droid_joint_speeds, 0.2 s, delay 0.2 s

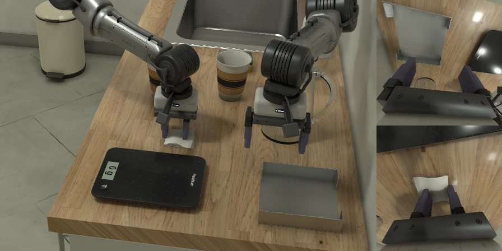R joints 16 12 -65 84 20 -80 58, 317 -15 930, 0 0 -100, 4 -100 0, 36. L joints 18 13 -21 87 18 -99 20, 488 204 1050, 0 0 -100, 0 -100 0, 94. Torso joints 682. Camera 1502 139 1756, -82 -9 -56, -13 99 4

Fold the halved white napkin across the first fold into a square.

[0.00, 0.01, 0.00, 0.00, 0.00, 0.00, 0.00, 0.62, 0.00, 0.00, 0.00, 0.00, 0.00, 0.00, 0.00, 0.00, 0.000]
